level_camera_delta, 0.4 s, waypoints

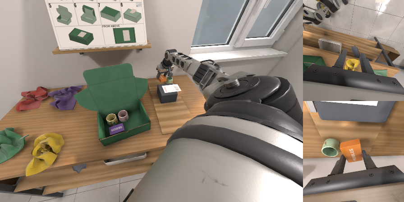R 76 440 708, -19 91 36, -89 0 -46, 50. L -427 361 -72, 5 98 21, -98 9 -16, 40. Base. Head -49 45. Camera 532, 0 71 71, 100 0 0

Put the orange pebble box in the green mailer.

R513467456500484500495 L500500500 B500500500 E501500
